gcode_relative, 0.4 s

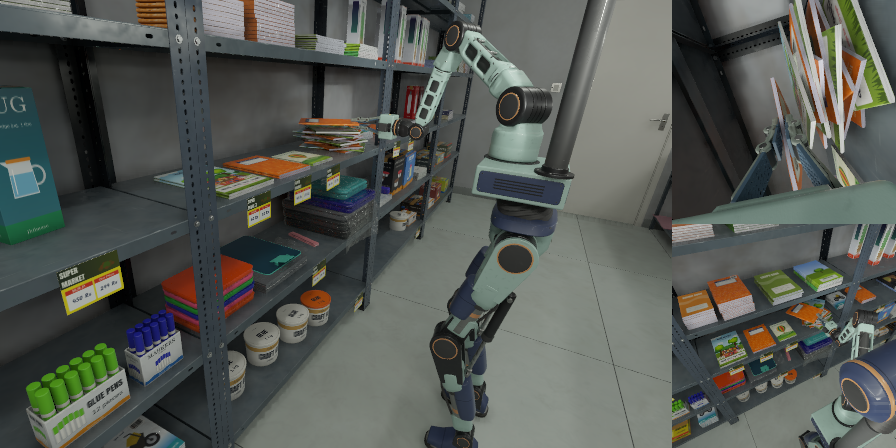R 676 -272 1073, 100 -2 0, 0 0 -100, 7. Base. Camera -38 1193 1263, 44 -82 -38, -87 -49 5

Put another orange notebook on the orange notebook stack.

G91 G1 X-15.2 Y95.2 Z5.5 A0.3 B0.9 C-6.4 S0.0
